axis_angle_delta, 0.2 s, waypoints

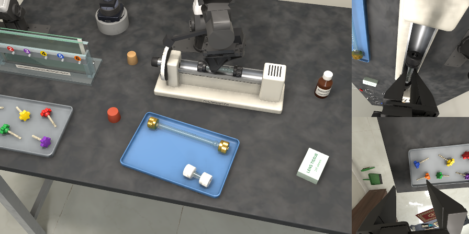R 397 -297 127, 5 1 -100, -4 100 1, 75. L 237 342 98, 3 25 -97, -100 7 -1, 13. Camera 995 392 919, -58 -12 -81, -15 99 -4

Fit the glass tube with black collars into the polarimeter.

right position: 0.0 0.0 0.0
left position: 0.0 0.1 -0.8; gripper: 1.1
